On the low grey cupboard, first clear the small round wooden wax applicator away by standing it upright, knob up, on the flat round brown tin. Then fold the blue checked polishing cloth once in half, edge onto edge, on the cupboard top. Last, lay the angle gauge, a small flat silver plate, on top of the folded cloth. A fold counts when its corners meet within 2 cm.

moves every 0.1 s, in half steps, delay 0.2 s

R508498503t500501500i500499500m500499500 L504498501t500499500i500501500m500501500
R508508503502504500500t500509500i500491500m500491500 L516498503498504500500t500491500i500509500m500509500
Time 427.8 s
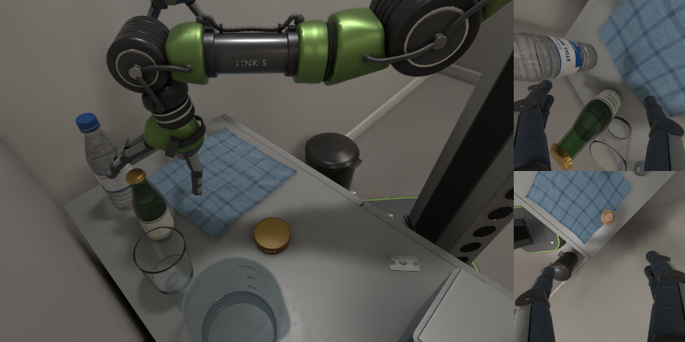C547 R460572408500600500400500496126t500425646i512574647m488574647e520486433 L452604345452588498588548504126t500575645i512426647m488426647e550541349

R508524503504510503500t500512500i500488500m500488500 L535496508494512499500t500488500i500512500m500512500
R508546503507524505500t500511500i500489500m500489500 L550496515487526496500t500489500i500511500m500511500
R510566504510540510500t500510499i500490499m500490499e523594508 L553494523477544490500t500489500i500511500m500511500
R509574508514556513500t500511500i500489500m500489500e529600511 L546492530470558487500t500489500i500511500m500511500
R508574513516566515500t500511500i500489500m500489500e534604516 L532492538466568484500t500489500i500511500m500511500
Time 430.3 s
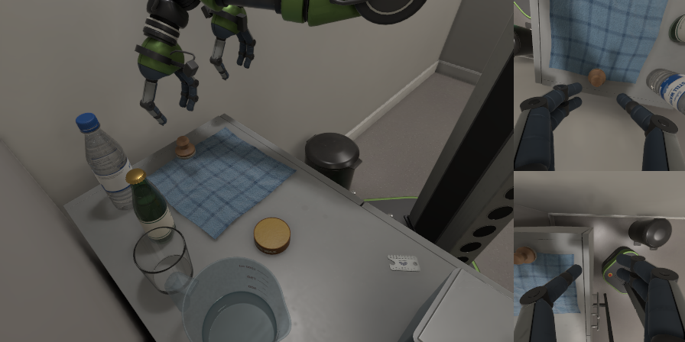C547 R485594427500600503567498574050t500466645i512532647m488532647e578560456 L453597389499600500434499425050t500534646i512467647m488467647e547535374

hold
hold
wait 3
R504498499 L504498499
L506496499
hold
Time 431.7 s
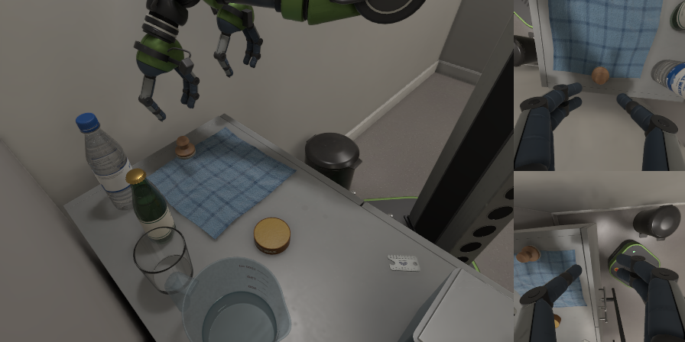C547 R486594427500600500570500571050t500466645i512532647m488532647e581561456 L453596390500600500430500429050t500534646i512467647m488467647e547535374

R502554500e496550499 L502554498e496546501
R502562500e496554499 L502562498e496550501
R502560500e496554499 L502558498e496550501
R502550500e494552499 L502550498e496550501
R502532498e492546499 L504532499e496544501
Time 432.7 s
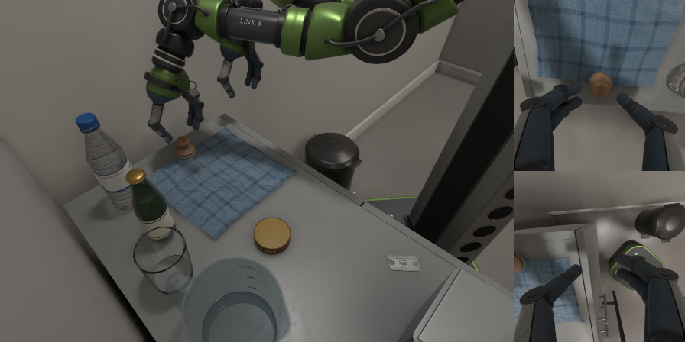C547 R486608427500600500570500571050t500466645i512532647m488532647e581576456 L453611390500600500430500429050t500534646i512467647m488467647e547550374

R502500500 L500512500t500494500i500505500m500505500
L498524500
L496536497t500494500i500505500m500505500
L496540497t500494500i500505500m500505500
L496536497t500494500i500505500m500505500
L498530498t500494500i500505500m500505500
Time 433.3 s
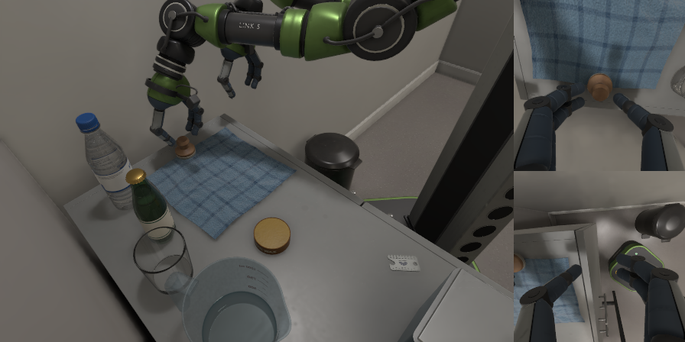C547 R486608427500600500570500571050t500466645i512532647m488532647e581576456 L452616389500600500430500429038t500527646i512473647m488473647e546548375

L500518498t500494500i500505500m500505500
Lt500494500i500505500m500505500
Lt500494500i500505500m500505500
Lt500494500i500505500m500505500
Lt500494500i500505500m500505500
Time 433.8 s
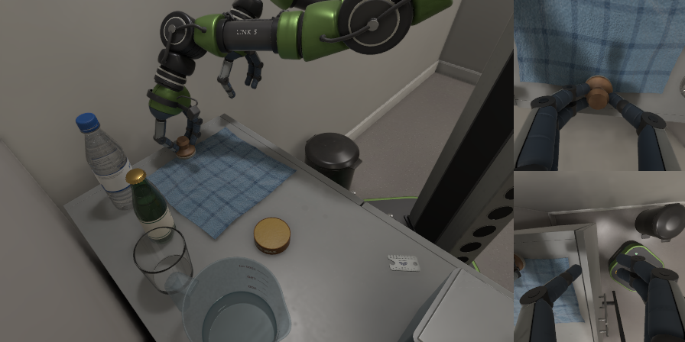C547 R486608427500600500570500571050t500466645i512532647m488532647e581576456 L451621389500600500430500429022t500518646i512480647m488480647e544546375

Lt500499500i500501500m500505500
Lt500496498i500503499m500502499
Lt500493497i500505498m500504498
Lt500489495i500507497m500505497
Lt500490496i500508497m500506498
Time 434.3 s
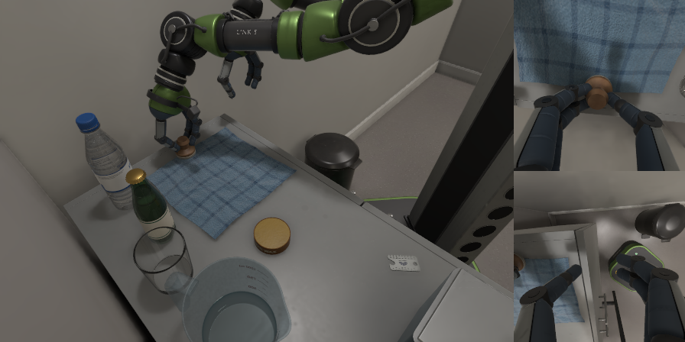C547 R486608427500600500570500571050t500466645i512532647m488532647e581576456 L451621389500600500430500429017t500516646i512481647m488483647e545547375

hold
Lm500506498
hold
hold
L502480500
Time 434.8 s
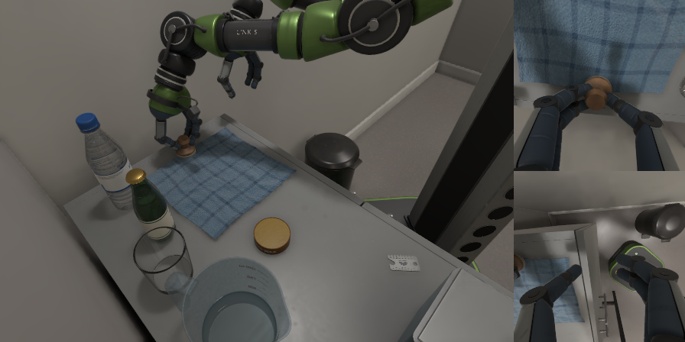C547 R486608427500600500570500571050t500466645i512532647m488532647e581576456 L451621389500600500430500429015t500514645i512481647m488483646e545547375

L505462497
L512442488
L527436470
L550448442
L574468411
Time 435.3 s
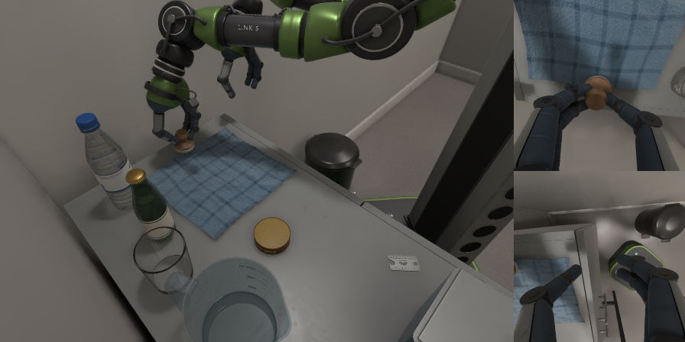C547 R486608427500600500570500571050t500466645i512532647m488532647e581576456 L453612387500600500430500429015t500514645i512481647m488483646e548551374

L594486388
L604494378
L607494372
L607494372
L606496374
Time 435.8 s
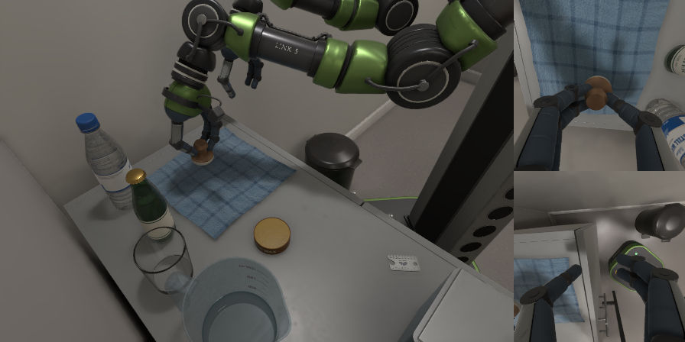C547 R486608427500600500570500571050t500466645i512532647m488532647e581576456 L472609363499600500430500429015t500514645i512481647m488483646e567568362

L606500376
L601502383
L591504392t500493497i500508497
L579506406
L569512418
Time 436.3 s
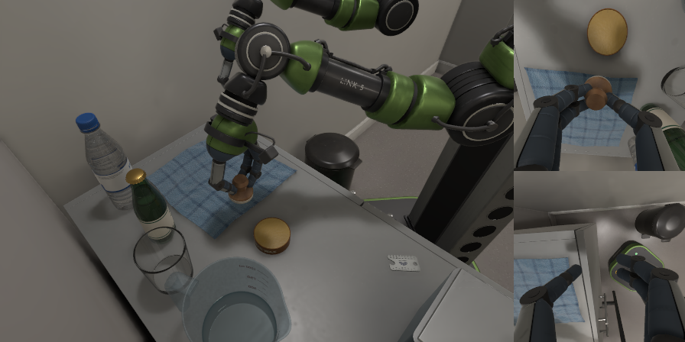C547 R486608427500600500570500571050t500466645i512532647m488532647e581576456 L491609341500600501430500429015t500514645i512481646m488483646e587577352

L553522440
L538532458
L522532477498502500500
L512530490
hold
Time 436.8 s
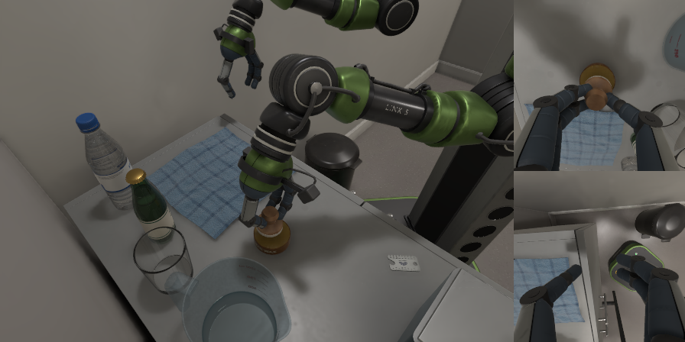C547 R486608427500600500570500571050t500466645i512532647m488532647e581576456 L501614328500600500430500429015t500514645i512482646m488484646e597579350

hold
L502502500
hold
hold
hold
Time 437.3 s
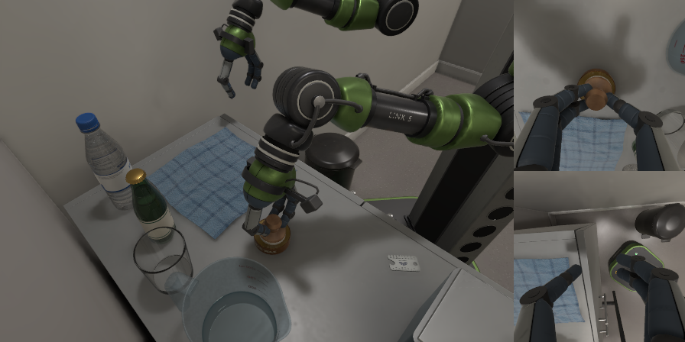C547 R486608427500600500570500571050t500466645i512532647m488532647e581576456 L502616327500600500429500429015t500514645i512482646m488484646e598579350

hold
hold
L500498502
hold
hold
L502500502
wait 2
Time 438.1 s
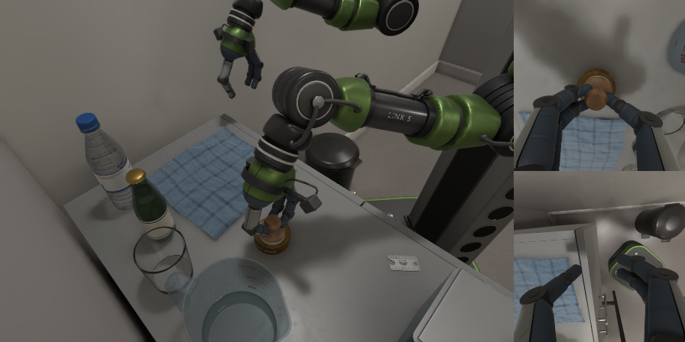C547 R486608427500600500570500571050t500466645i512532647m488532647e581576456 L501616327500600500429500429015t500514645i512482646m488484646e598579350

Rt500508500i500492500m500492500 Lt500497499i500504499m500503499
Rt500512500i500488500m500488500 Lt500499500i500500501m500500501
Rt500512500 Lt500501500i500498500m500498500
Rt500507499i500494499m500494499 L502498500t500502500i500497500m500497500
Rt500502500i500497500m500497500 Lt500504500i500496500m500496500
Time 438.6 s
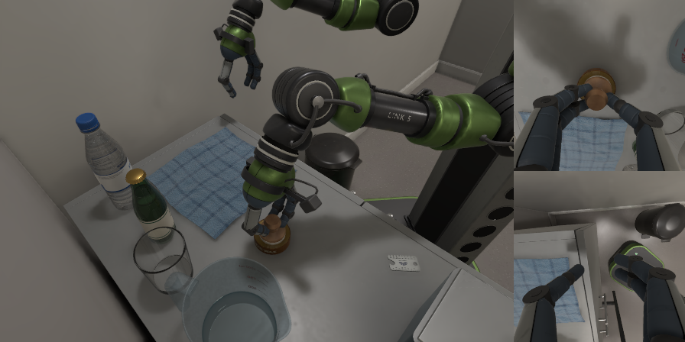C547 R486608427500600500570500571034t500474645i512525647m488525647e581576456 L501616328500600500429500429017t500515645i512481647m488483646e598579350

Rt500507498i500494499m500494499 Lt500511500i500492500m500491500
Rt500515494i500488496m500488496 Lt500512500i500490500m500490500
Rt500502500i500498500m500498500 Lt500510500i500494500
Rt500495502i500504501m500504501 Lm500496500
hold
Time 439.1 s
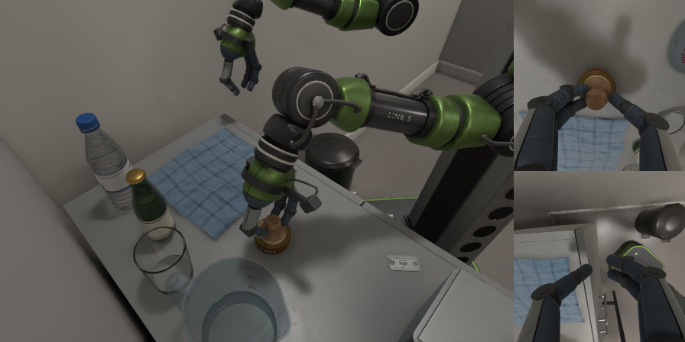C547 R486608427500600500570500571009t500488642i512513644m488513644e581576456 L501616328500600500429500429039t500528645i512471647m488473646e598579350

L502492500
L502480500
L502462500
L502448500
R496500489 L499440504
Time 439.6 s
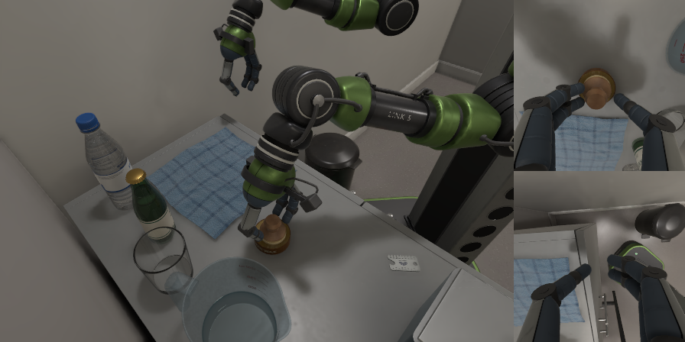C547 R486608427500600500570500571024t500479645i512520646m488520646e581576456 L501615328500600500429500429042t500530645i512471647m488471646e597579350

R481504468 L498444510
R461510441 L490462525
R444514413 L482492546
R431518393 L473518564
R425520382500498500500 L469532576502498500500
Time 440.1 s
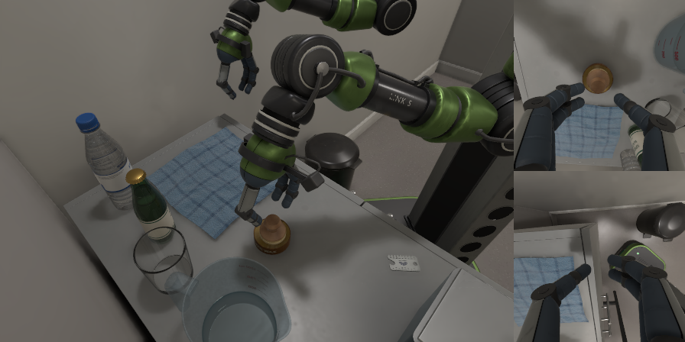C547 R481610419500600500570500571024t500479645i512520646m488520646e575574453 L500605331500600499429499429042t500530645i512471647m488471646e594578350

R423520379 L469536578
R426516384 L473536577
R433512395 L476534571
R444510411 L479528561
R457512432 L484524548
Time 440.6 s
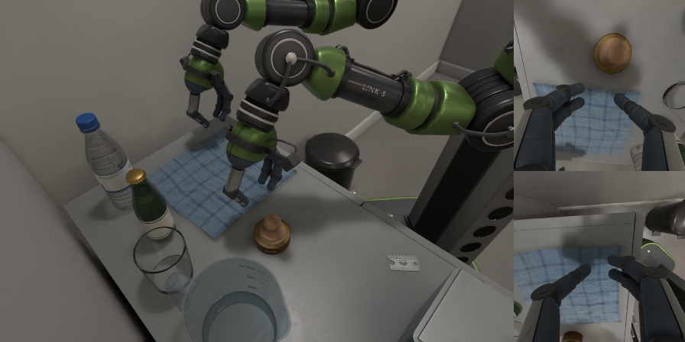C547 R466614397501600501570499572024t500479645i512520646m488520646e557562441 L494611345500600500430500429042t500530645i512471647m488471646e590578354

R473518455 L490526533
R488518478 L495522519
L499514508500498500500
R500504498
hold
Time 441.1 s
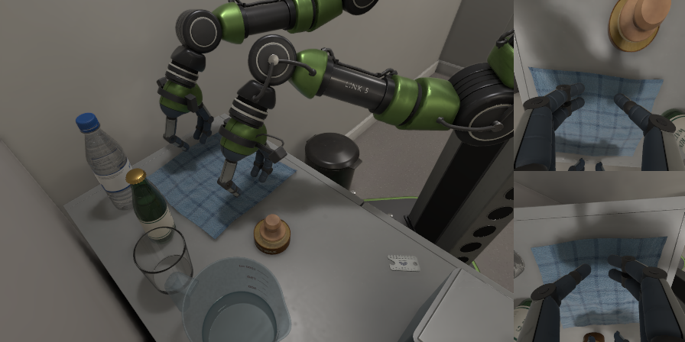C547 R459618385500600500570500572024t500479645i512520646m488520646e549554434 L491617353500600500430500428042t500530645i512471647m488471646e588577355

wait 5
R502496502
hold
hold
R502510502 L502510502t500496500i500505500m500504500
R502520502 L500522502
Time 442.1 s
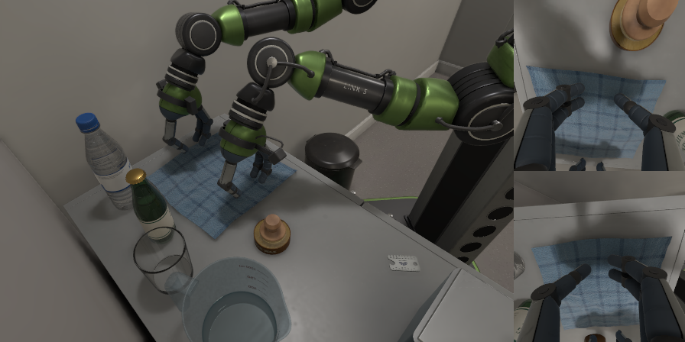C547 R458618385500600500570500572024t500479645i512520646m488520646e549554434 L491618353500600500431500428042t500530645i512471647m488471646e588577355

R502530502 L499532504500502500500t500496500i500505500m500504500
R502530500 L499532504t500496500i500505500m500504500
R502528500 L499528504t500496500i500505500m500504500
R504524501 L499524504t500496500m500504500
R504518501 L500518502m500502500
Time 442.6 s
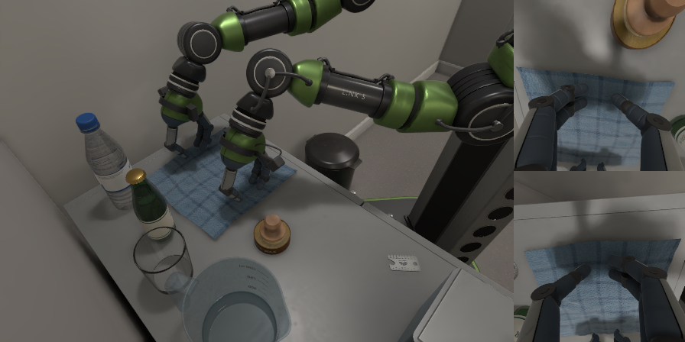C547 R458623385500600500570500572024t500479645i512520646m488520646e548553434 L490623353500600500430500429030t500524645i512478647m488477646e588577355

R502512500 L500514502m500502500
R502506500 Lt500498500i500502500
Lt500500501i500500501
Lt500498500i500502500m500501500
Lt500494498i500505499m500504499
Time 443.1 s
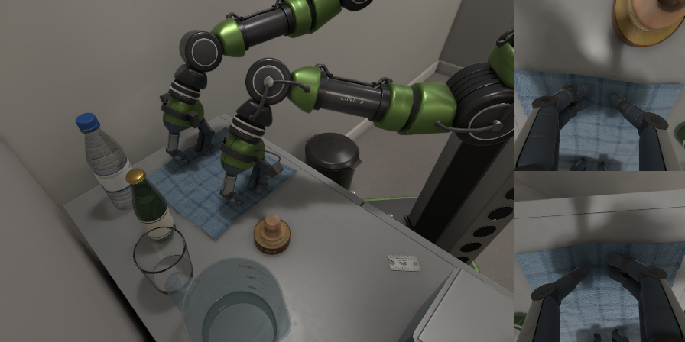C547 R458626385500600500570500572024t500479645i512520646m488520646e547552433 L490626354500600500430500429024t500521645i512481646m488480646e588577355

hold
Rt500499501 Lt500497499i500503499
Lm500501500
Rm500500501 Lt500502501i500499501m500499501
R504502503 L502500500
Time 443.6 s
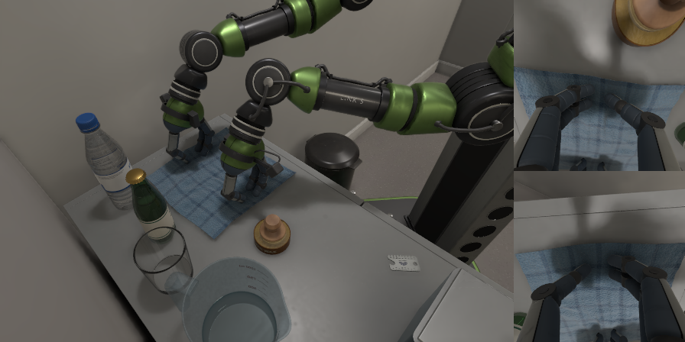C547 R458626385500600500570500572024t500480646i512520646m488520647e547552433 L490626354500600500430500429015t500516644i512485646m488483646e588577355

R504504503 L502502500t500502501
R502504502500500498500t500498500 L502504500
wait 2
Rm500501500
Rt500498501
hold
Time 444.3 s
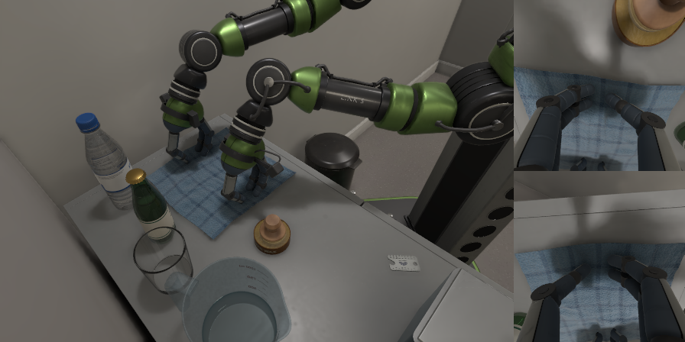C547 R458626385500600500570500572024t500479645i512520646m488520647e547551433 L490626354500600500430500429016t500517644i512485646m488483646e588577355

Rt500502501i500497500m500496500 Lt500499500i500501500m500501500
Rt500504500i500496500m500495500 Lt500490497i500507498m500507498
R504504503t500505500 Lt500480491i500515494m500515494
Rt500505500i500496500m500495500 Lt500474486i500520491m500521491
Rt500505500i500496500m500495500 Li500517493m500517493
Rt500504500i500496500m500495500 L502500502t500487493i500514494m500513495
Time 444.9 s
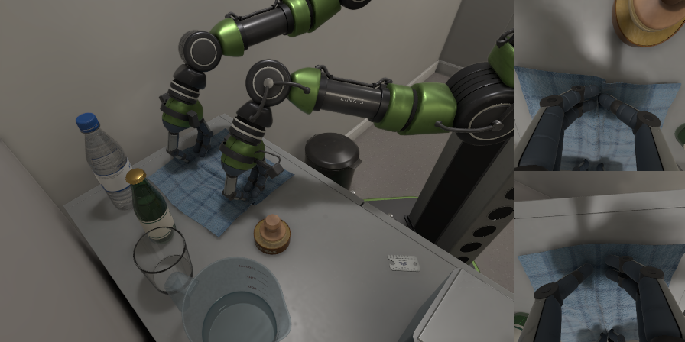C547 R458626385500600500570500572015t500484645i512516646m488515646e547551433 L490627354500600500430500429000t500502638i512495642m488494642e588577355

Rt500504500i500496500m500495500 L502502502
R504504503t500504500i500496500m500495500 Lt500487494m500512495
Rt500504500i500496500m500495500 L502504500t500486493i500514494
Ri500496500m500496500 Lm500512494
Rt500504500i500496500m500496500 Lt500486492i500515493m500513494
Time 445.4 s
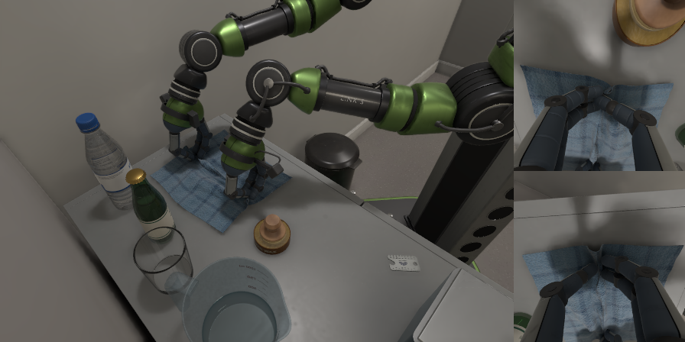C547 R458626385500600500570500572001t500491645i512510646m488507646e547551433 L490627354500600500430500429000t500501639i512496643m488496643e588577355

Ri500496500m500495500 Lt500485491m500514493
Rt500504500i500496500 L502504500i500515492
Rt500504500i500496500m500495500
Rt500499500i500495500m500500499
Ri500494500
Rt500506498i500496498m500494498
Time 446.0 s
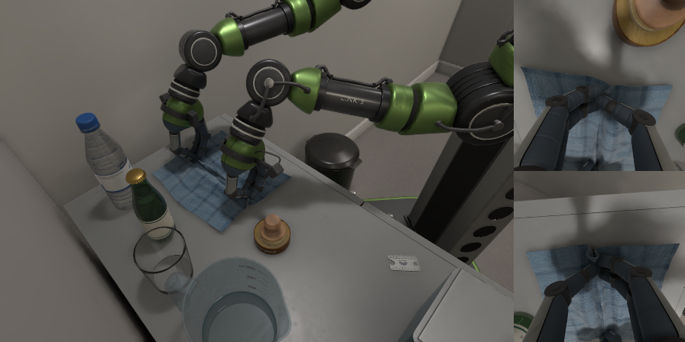C547 R458626385500600500570500572000t500492646i512506647m488505647e547551433 L490626354500600500430500429000t500501639i512497643m488496643e588577355

R502504502t500518492i500488494m500486494
Rt500528484i500481488m500478489
R504502503t500530480i500477486m500476486
R504502503t500528481
Ri500478487
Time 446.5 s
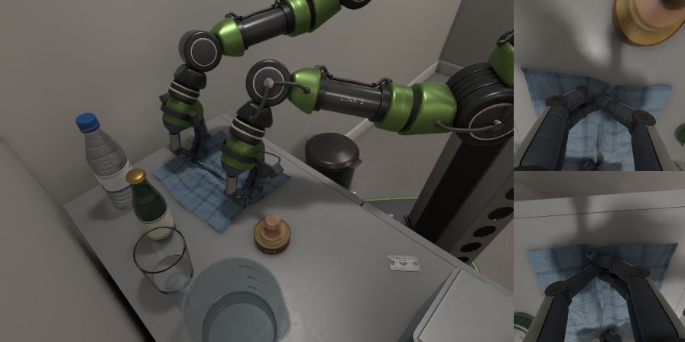C547 R458626385501600500570500572000t500494645i512504646m488504646e547551433 L490626354500600500430500429000t500501639i512497643m488496643e588577355

Rm500477487
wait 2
R502492502 L502494500
R500484500 L502484500
R498472498500500502500 L498472498
R497464495 L497462495498500502500
R497462495498500502500 L495460493
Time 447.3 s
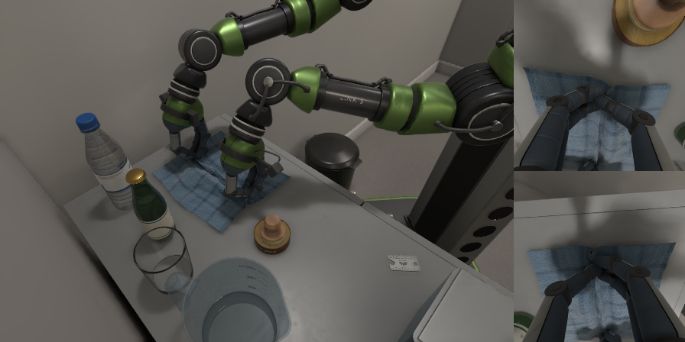C547 R458624385501600500570499572000t500495645i512504646m488503646e547552433 L490625354500600500430500429000t500500639i512498643m488496643e588577355

R497466495498500502500 L497466493
R496478497 L497478495
L498488498
hold
hold
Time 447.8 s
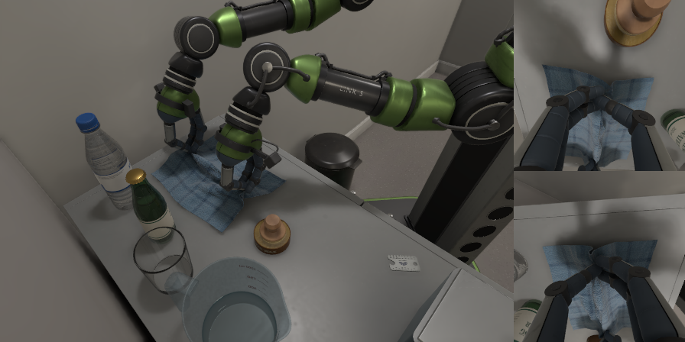C547 R457618384499600499570501572000t500495645i512504646m488503646e547552433 L489619352499600499430499429000t500500639i512498643m488496643e587577355

hold
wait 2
R499480496 L499480496498500502500
R492460488498500502500 L492460488497500504500
R483436481495500503500 L483436481495500505500
R478424476495500505500 L478424474495500507500
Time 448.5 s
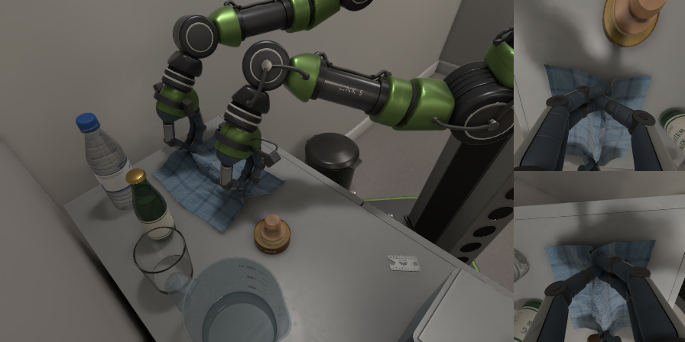C547 R456615382499600498570502572000t500495645i512504646m488503646e547551433 L488615351498600498430498429000t500500639i512498643m488496643e586576355

R472416471493500507500 L472416471493500507500
R472416471493500507500 L472416471493500507500
R474424473493500507500 L476426474493500505500
R483442481495500505500 L483440481495500505500
R500472498493500507500 L500472498493500507500
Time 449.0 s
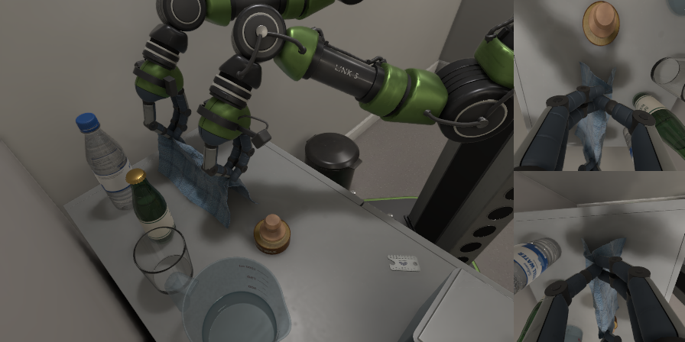C547 R450600377495600494569508572000t500495645i512504646m488503646e544547431 L482600346494600494430492429000t500500639i512498643m488496643e580574355

R519504519492500509500 L517502517492500509500i500514493
R540530541488500512500 L538528539488500512500
R551540555486500514500 L552540553486500514500
R562546563481500517500t500527482 L562546563481500517500m500514493
R566550568481500519500 L566550566481500519500
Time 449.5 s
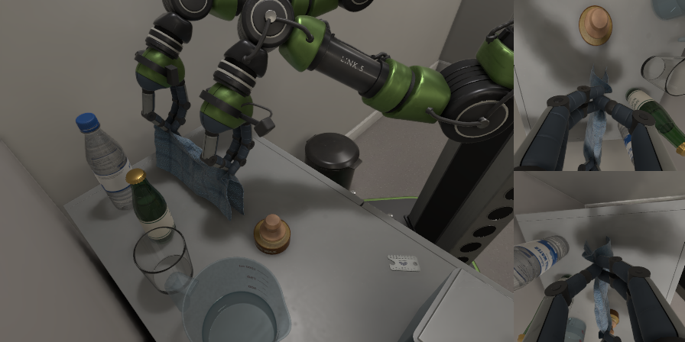C547 R455601381487598486568519571000t500495644i512504646m488503646e551556436 L487601350486598487431481430000t500500639i512499643m488496643e586576356

R564558566481500519500 L562558563481500519500t500485491
R557564558483500517500 L557566558483500517500
R550572551486500514500 L550574551486500514500
R545576546488502510500 L545576546490500510500i500514492m500515493
R540568541 L542568542493500507500
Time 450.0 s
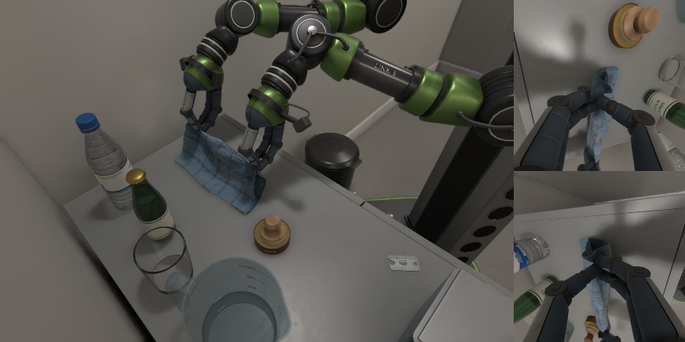C547 R467614394475593474565536567000t500495644i512504646m488503646e572572448 L499614362474593474435464434000t500500639i512499643m488497643e603580356

R538554539 L538554537
R533534534500500502500 L533536532t500484490
R530520527 L528520527
R519508517 L519508517
hold
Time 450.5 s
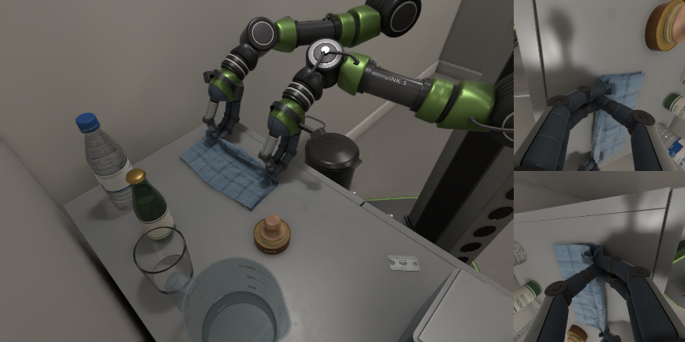C547 R474623401473592472564539566000t500495644i512504646m488503646e582576454 L505624369472592472436460435000t500500639i512499643m488497643e608580355

L506500503
hold
hold
hold
Rt500526483 Lt500484491
Rt500519489i500486492m500485492 Lt500491496i500508496m500508496
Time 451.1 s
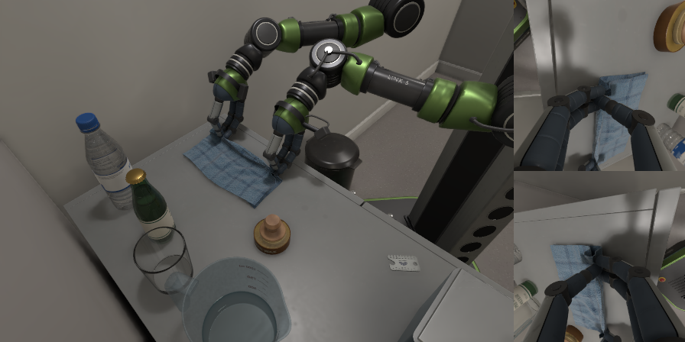C547 R474624401473592472564539566000t500495644i512504646m488503646e583577454 L506624370472592472436461434000t500500640i512499643m488497643e608580355

Rt500502497i500500498m500500498 Lt500505502i500496501m500497500
Rt500491501i500510500m500510500 Lt500514505i500488503m500489503
Rt500488502i500511501m500512501 Lt500515505i500488503m500489503
Rt500487502i500511501m500512501
Rt500494501i500505501m500506501
Rt500499500m500501500
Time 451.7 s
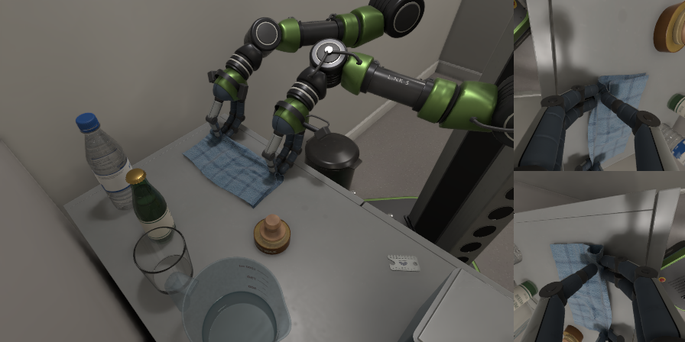C547 R474624401473592472564539566012t500485646i512514647m488514647e583577454 L506624370472592472436461434010t500514645i512487646m488487646e608580355

R502496500i500499500 L502496500
R504488503 L504486503
R505474505 L505474505
R509456508 L509456508
R512444510 L510444510
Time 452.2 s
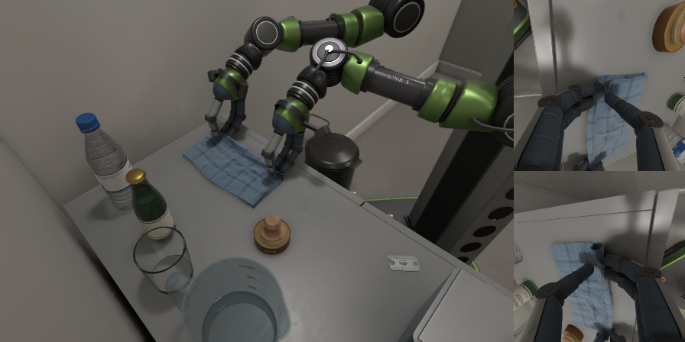C547 R474621402473592473564539566015t500484645i512515647m488515647e583577454 L507622370472592472436461434013t500516645i512486647m488485647e608580355

R512442510 L510442510
R510448510 L511450508
R507464505 L507466505
hold
hold
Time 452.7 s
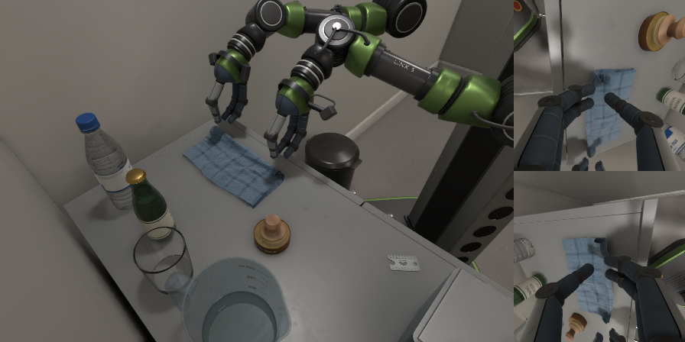C547 R476612404473592472564539566015t500484645i512515647m488515647e585577455 L508612372472592472436461434013t500516645i512486647m488485647e608580355

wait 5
R502500498
hold
hold
hold
Li500499500
Lt500509503i500491503m500491503
Lt500527506i500472505m500472505
Lt500546503i500455503m500458503
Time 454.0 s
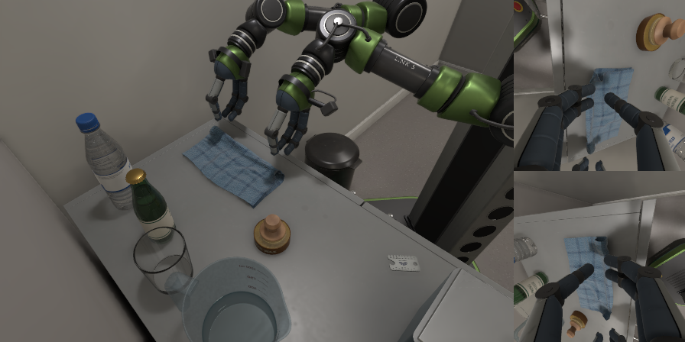C547 R476611403473592472564539566015t500484645i512515647m488515647e585577455 L508612372472592472436461434017t500517646i512484647m488484647e608580355

Lt500547498i500454498m500451497
Lt500534495i500465495m500464495
Lt500519495i500480495
hold
Lt500503499
